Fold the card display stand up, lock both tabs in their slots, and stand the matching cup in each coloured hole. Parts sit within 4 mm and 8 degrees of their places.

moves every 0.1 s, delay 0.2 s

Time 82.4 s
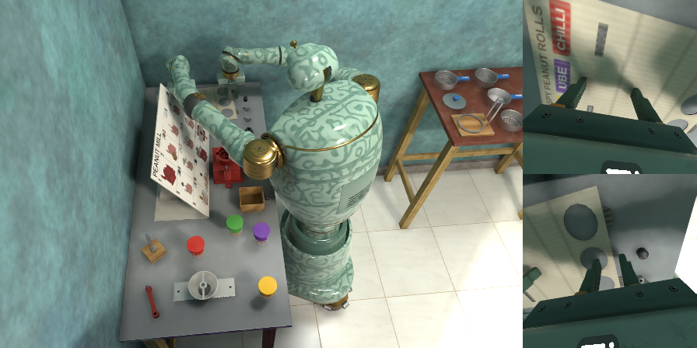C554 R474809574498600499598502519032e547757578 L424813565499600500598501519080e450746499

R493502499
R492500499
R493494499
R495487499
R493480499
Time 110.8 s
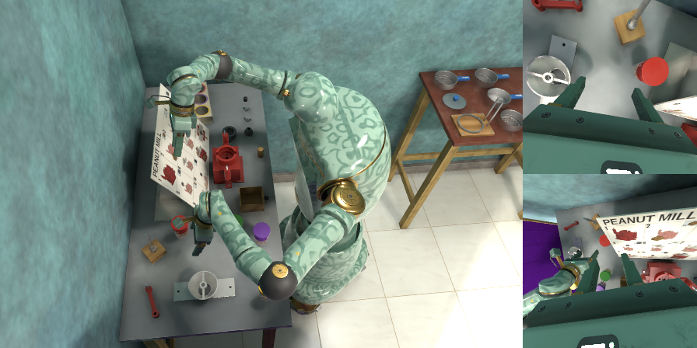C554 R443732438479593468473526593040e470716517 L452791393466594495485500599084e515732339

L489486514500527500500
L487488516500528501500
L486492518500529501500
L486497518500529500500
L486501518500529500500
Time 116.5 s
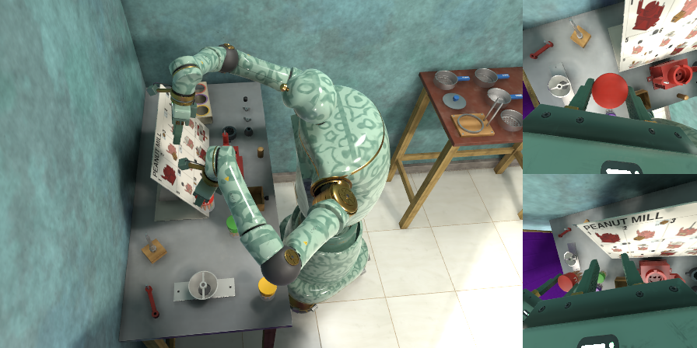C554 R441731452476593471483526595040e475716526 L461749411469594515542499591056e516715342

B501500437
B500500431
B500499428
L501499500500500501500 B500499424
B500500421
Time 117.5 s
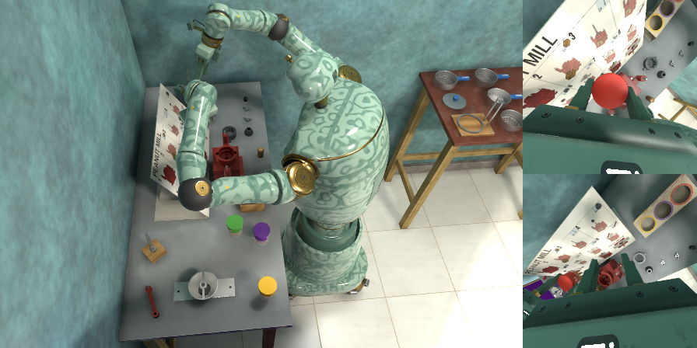C554 R455731526465593487534526590040e520716570 L451749480481594529583500556056e463715390

B500500422
L501499499 B500500425
B501499429
B501499434
B500499439
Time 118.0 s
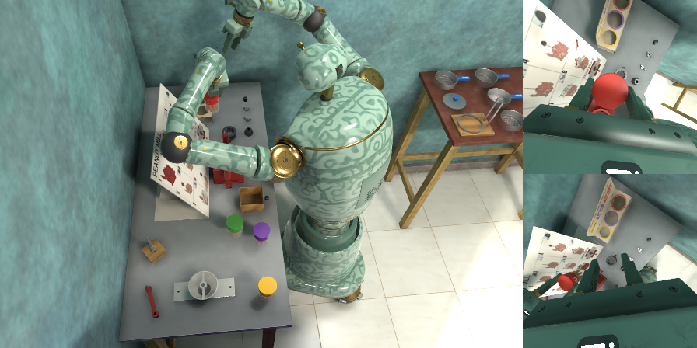C554 R479732560462593498559526576040e555716583 L462749517490594533596500529056e447715428

B500500445
B500500453
B500500460
B500500468
B500500475
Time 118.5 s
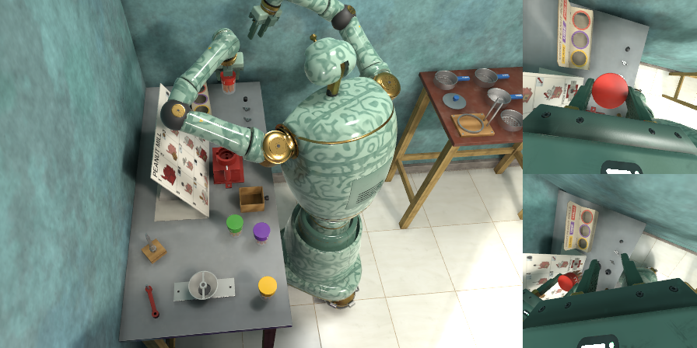C554 R501731579463593506574526562040e582716586 L476749541497594534600500508056e442715459

B500500484
B500500492
hold
hold
hold
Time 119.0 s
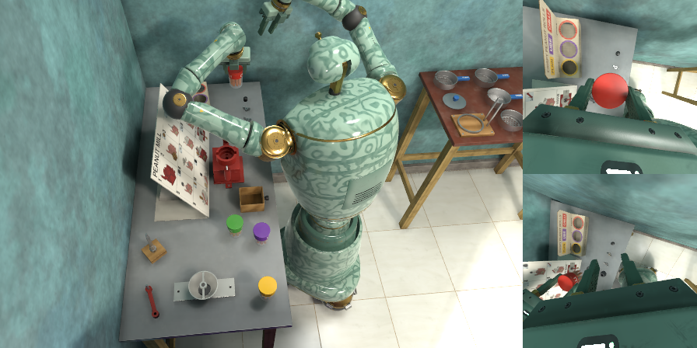C554 R509731584463593508578526557040e592716585 L481749548499594534600500502056e442715470

hold
L492506506500496500500
L483512514500491500500
L475518521500483500500
L469522525500476500500
L465524528500472500500
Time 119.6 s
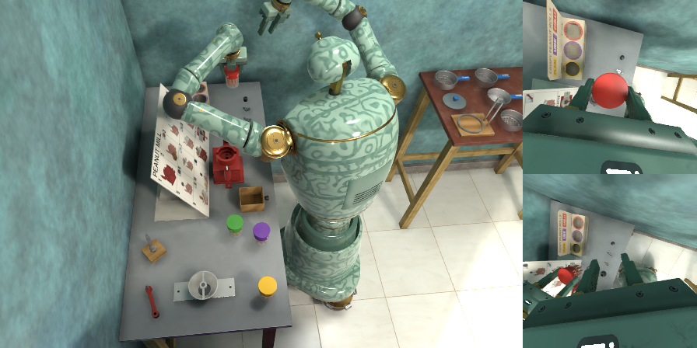C554 R509731584463593508578526557040e592716585 L476753552496594534599500511056e442717471

L464525529501470500500
L464525529501470500500
L464525528501470500500
L464525528500470501500
L465525528500470501500
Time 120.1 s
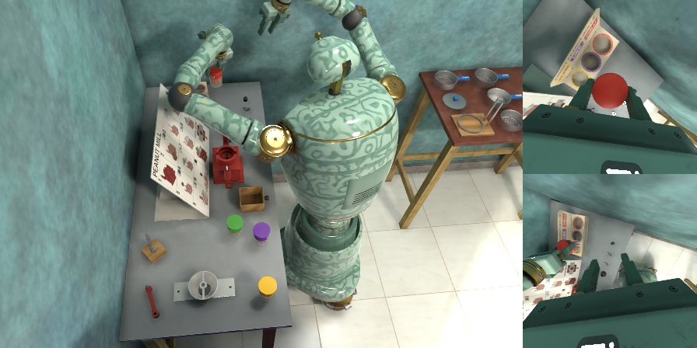C554 R509731584463593509578526557040e592716585 L457766567480594527580499560056e444720482

L467526526501471500500
L470527524501474500500
L476524519501482501500
L484519514501490501500
L491510507
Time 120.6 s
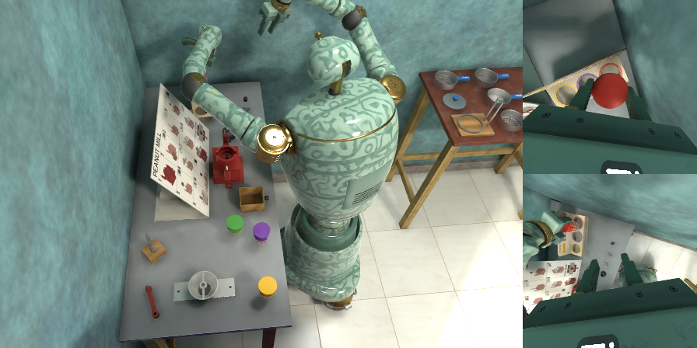C554 R509732584463593509578526557040e592716585 L439781581469594513540500591056e451725499

hold
hold
L501499499
L501500499
L500504500
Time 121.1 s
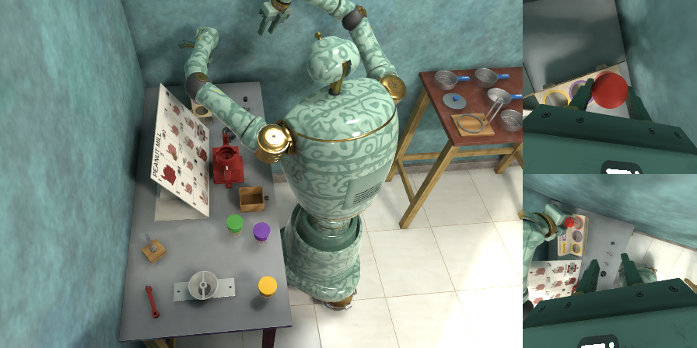C554 R509731584463593508578526557040e592716585 L436785584468594512535500594056e453729504

L500508500
L500509500500500501500
L500510499
L501513499
L500515499
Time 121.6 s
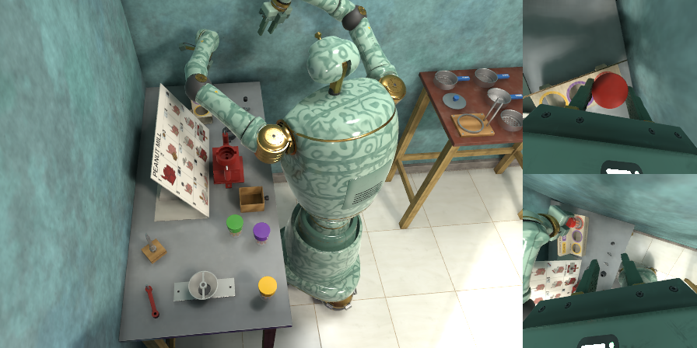C554 R509732584463593508578526557040e592716585 L436788584467594512535500594056e453730504

L500516500
L500515500
L501513500
L501510499
hold
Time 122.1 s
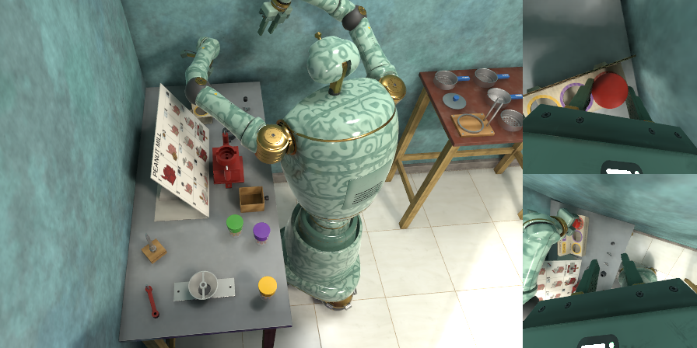C554 R509732584463593508578526557040e592716585 L436797584467594512535500594056e453735505

L500501499
hold
hold
L500499500500500500507
hold
hold
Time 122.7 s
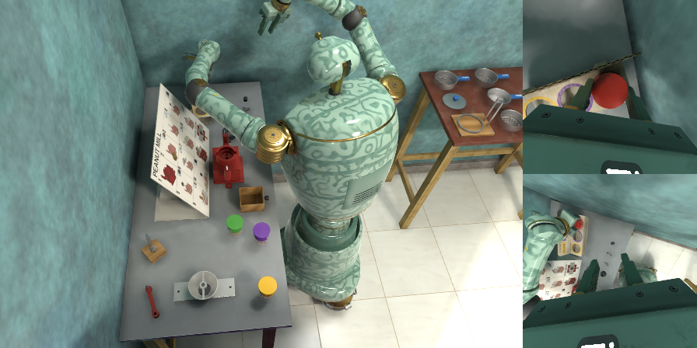C554 R509731584463593508578526557040e592716585 L436799584467594512535500593056e452736505

hold
L501494499
L501485499
L500478499
L500476499
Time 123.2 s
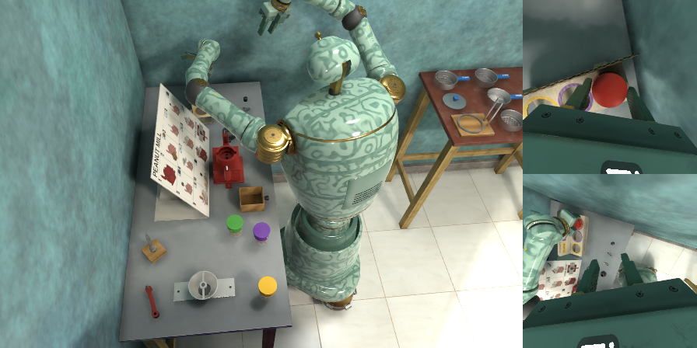C554 R509732584463593508578526557040e592716585 L436798584467594512535500593063e453736505

L500481500
hold
L501498500
hold
hold
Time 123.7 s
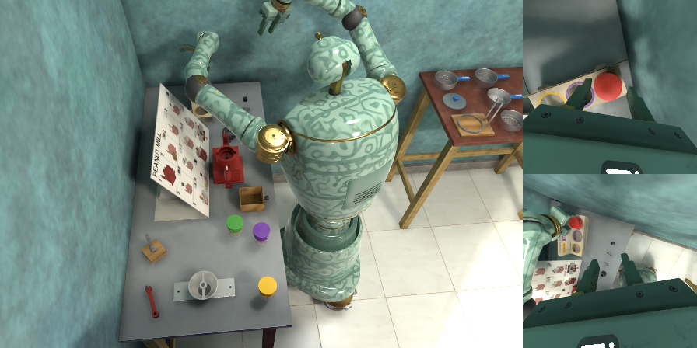C554 R509732584463593508578526557040e592716585 L436789584467594512535500594063e453731504

R507490497501499499500 L508491498500501500500
R514480495502499499500 L517483495500502500500e500485495
R521469493503498498500 L523476483500504500500e494480484
R524464492504497497500 L523474470500506500500e488477472
R520468492503498498500 L517475459500508499500
R515477494502499498500 L512479451499508499500
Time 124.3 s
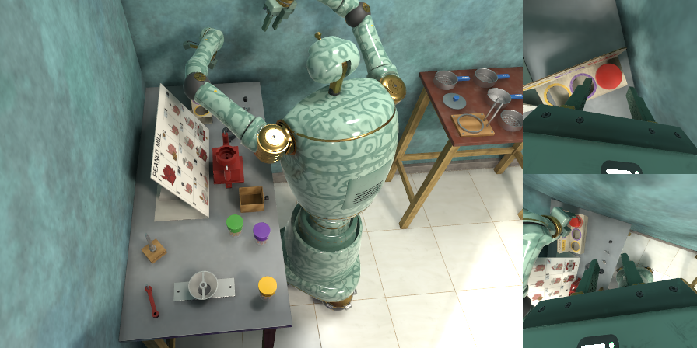C554 R514724582465593510577523559040e595711584 L442783581467594514539500592063e452726501

R508488497 L508483448499507500500
L506485448499507500500
L506485449499508499500
L506485452499507499500
L506487462499504500500
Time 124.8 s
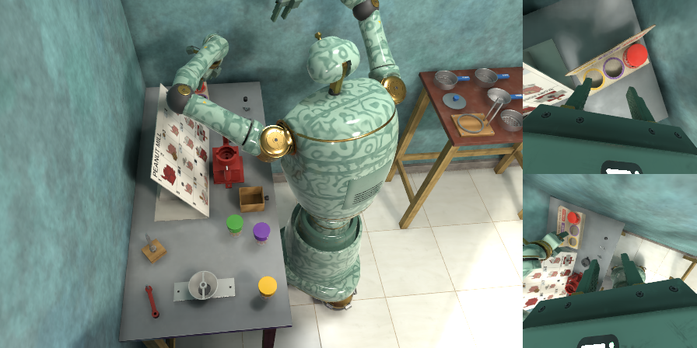C554 R521714580467594513577518562040e599703580 L448772556469593518551500586063e443719477

R501499500 L506490473499502500500
L504495486
L501498495
hold
hold
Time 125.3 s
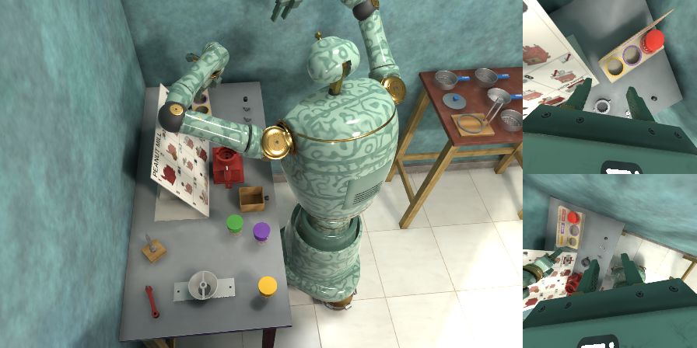C554 R521714580467594513577518562040e599703580 L451766538471594521558500582063e440719460

hold
B499499505
B497497513
B495494522
B492492531
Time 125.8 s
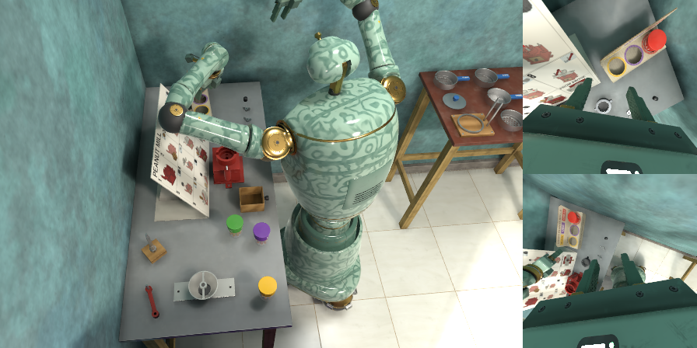C554 R520714579467594512576518562040e598702580 L450767537471594519556500583063e440719459

B490490540
B489487549
B488485556
B486483563
B485482567
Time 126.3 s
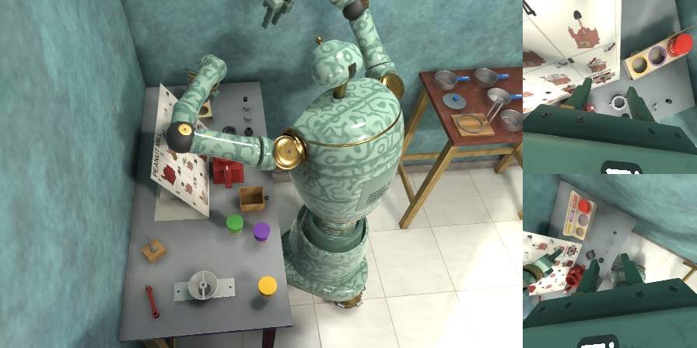C554 R511714568466594508566518573040e590702580 L448767516469594515544500590063e448719440

B484481572
B483480577
B482479579
B482478580
B482478582
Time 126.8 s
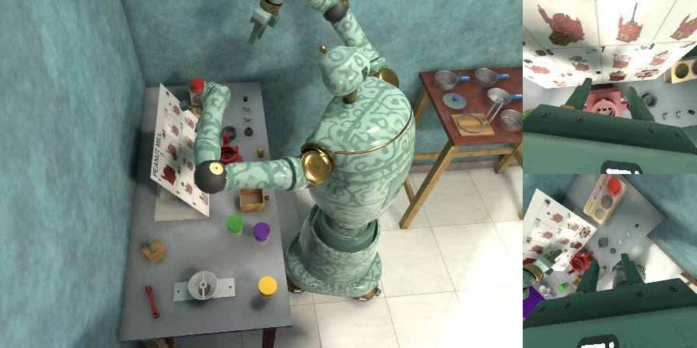C554 R499714545465594498544518588040e572702578 L452767478466594506518500598063e472719406

B482478581
B483479579
B483480577
B484481572
B485482568
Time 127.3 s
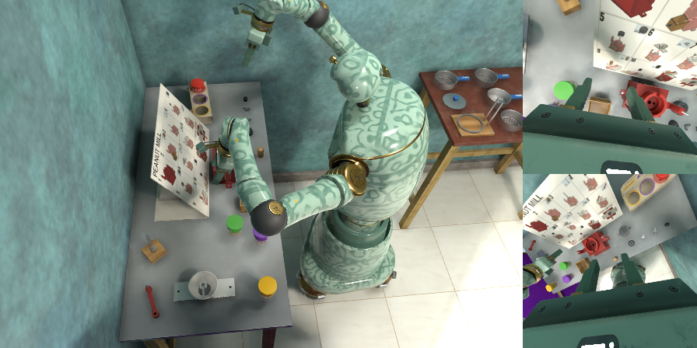C554 R494714516467594488516518597040e553702569 L469766438466594496488500599063e510719375

B486484562
B487485556
B489487548
B491490541
B493492532
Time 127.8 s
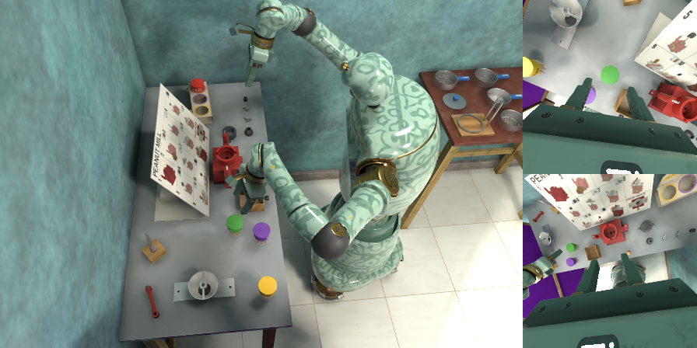C554 R496714493471594480492518598040e540702558 L490766411467594488465500594063e546719359

B495494522
B497497513
hold
hold
hold
